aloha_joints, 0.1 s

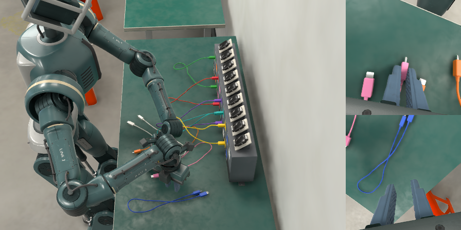R joints 38 71 -35 110 79 -95 -25, 405 -371 177, 4 6 -100, 83 -56 0, 24. L joints 62 -16 -96 53 95 -81 -104, 313 -160 17, -47 -7 -88, -16 99 0, 9. Torso joints 446. Base. Camera 408 -1256 1427, 0 69 -72, 100 -3 -2
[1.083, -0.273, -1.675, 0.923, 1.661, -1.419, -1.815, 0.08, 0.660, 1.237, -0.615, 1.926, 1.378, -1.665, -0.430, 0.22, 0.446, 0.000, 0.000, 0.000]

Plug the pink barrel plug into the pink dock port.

[1.095, -0.264, -1.666, 0.949, 1.665, -1.428, -1.798, 0.00, 0.660, 1.237, -0.615, 1.926, 1.378, -1.664, -0.430, 0.22, 0.446, 0.000, 0.000, 0.000]
